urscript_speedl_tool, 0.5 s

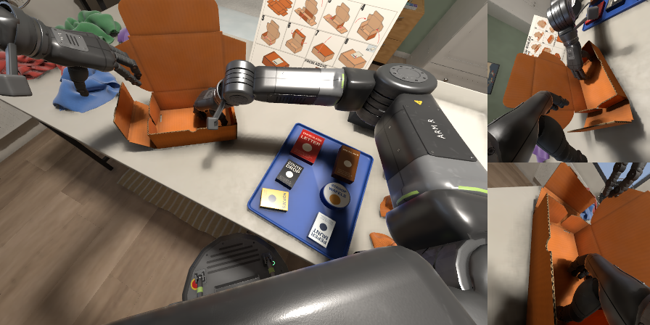R -85 448 397, 7 98 17, -90 -1 44, 68, tips 13 5 124, 20 88 125, 4 87 125, -13 89 122, -27 89 109. L -304 295 362, -25 92 30, -86 -6 -51, 96, tips 15 12 123, 21 -102 125, 4 -106 126, -13 -107 122, -28 -101 104. Base. Camera 1245, 3 88 48, 100 -4 0

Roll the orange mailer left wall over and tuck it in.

speedl(in_tool([0.000, 0.000, 0.000, 0.00, 0.00, 0.00]), a=5) # right
rq_move(80) # right
set_thumb([0.000, 0.000, 0.000]) # right
set_index([0.000, 0.000, 0.000]) # right
set_middle([0.000, 0.000, 0.000]) # right
set_ring([0.000, 0.000, 0.000]) # right
set_little([0.000, 0.000, 0.000]) # right
speedl(in_tool([-0.024, 0.049, 0.024, 0.30, 0.09, 0.10]), a=5) # left
rq_move(88) # left
set_thumb([0.000, -0.046, 0.005]) # left
set_index([0.000, 0.041, 0.002]) # left
set_middle([0.000, 0.039, 0.000]) # left
set_ring([0.000, 0.042, 0.001]) # left
set_little([0.000, 0.038, 0.013]) # left
set_base([0.000, 0.000, 0.000])
